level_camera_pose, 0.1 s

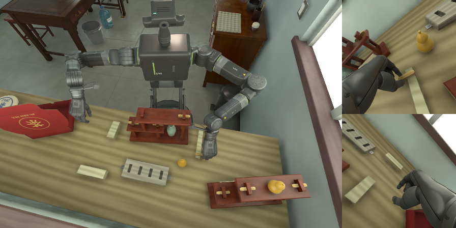R -454 780 440, 0 100 0, -6 0 -100, 13, tips 15 27 124, 15 66 125, 6 44 74, -10 40 66, -21 39 60. L 180 920 281, 0 100 0, 7 0 100, 1, tips 15 -36 125, 16 -60 126, 6 -44 74, -10 -41 66, -22 -39 60. Base. Camera 947, -1 86 51, 100 1 0
R386695360500600500494500400013t500500500i500500500m500500500r500500500l500500500 L545730320500600500507500600001t500500500i500500500m500500500r500500500l500500500 B500500500

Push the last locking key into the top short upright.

Ri500501500m500500499 L545730320500600500507500600000t501490496i501510496m500500497r500500497l501500498
